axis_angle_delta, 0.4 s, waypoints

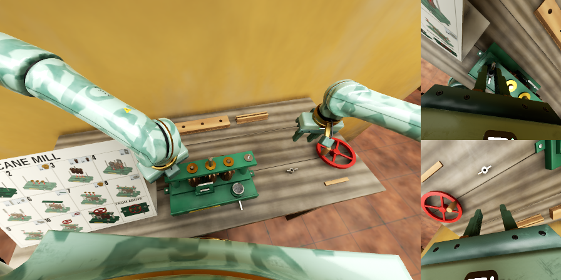R 480 -302 146, 13 0 -99, 0 100 0, 40. L 317 138 176, 17 12 -98, 69 -72 3, 17. Base. Camera 124 4 621, 57 4 -82, 6 -100 0

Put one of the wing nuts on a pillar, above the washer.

right position: 0.0 -0.1 -0.1
left position: 0.2 0.0 -0.4; rotation: -0.04 0.01 -1.00 15.0; gripper: 5.0
base: 0.0 0.0 0.0
